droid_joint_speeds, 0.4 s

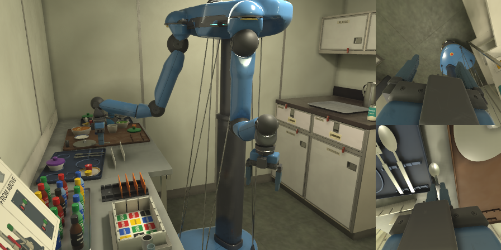R joints 39 14 89 0 -103 -11, 423 -493 927, -1 0 -100, -47 -88 1, 11. L joints 55 -9 121 0 -113 -35, 246 453 960, 0 0 -100, 34 -94 0, 94. Torso joints 795. Base. Camera 1083 988 1445, -64 -72 -26, -75 67 -1

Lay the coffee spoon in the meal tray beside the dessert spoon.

[-0.21, 0.14, -0.22, 0.00, 0.08, 0.25, 0.91, 0.00, 0.00, 0.00, 0.00, 0.00, 0.00, 0.00, 0.000, 0.000, 0.000, 0.000]
